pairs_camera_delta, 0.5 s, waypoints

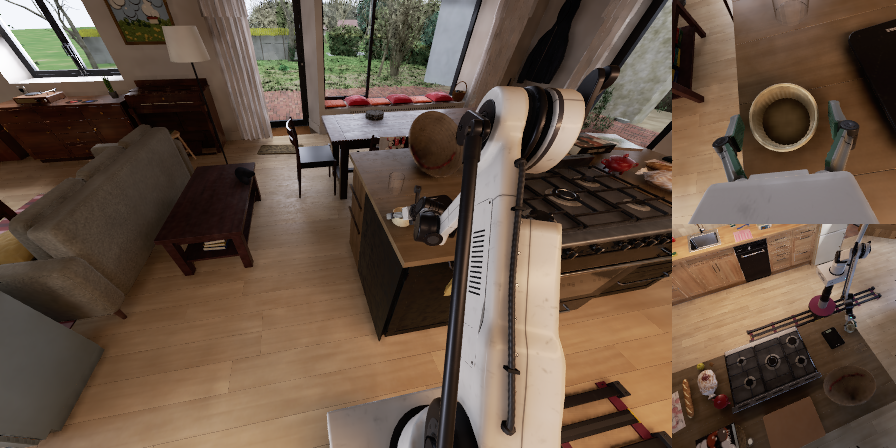R 302 -39 1033, -8 5 100, 99 -7 8, 114. Base. Head -10 42. Camera 694, 0 -74 -67

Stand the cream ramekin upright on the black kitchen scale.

position x=-1 y=+2 z=+13 rotation rx=+0.0 ry=+0.1 rz=+0.0 grip=-38
